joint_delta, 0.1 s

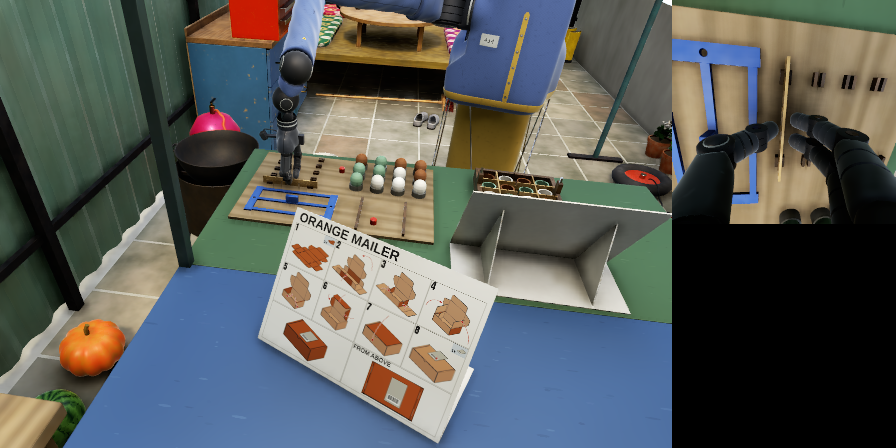R joints 107 42 -129 75 -71 20 -75, 862 -499 866, -8 -2 -100, -96 -27 9, 14, tips 0 -19 176, 15 17 178, -15 17 178. Torso joints 667. Base. Camera 1977 146 1604, -75 -32 -59, -42 91 3

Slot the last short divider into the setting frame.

R496500502500504498503501t500501500i500499500m500500500 B500500500
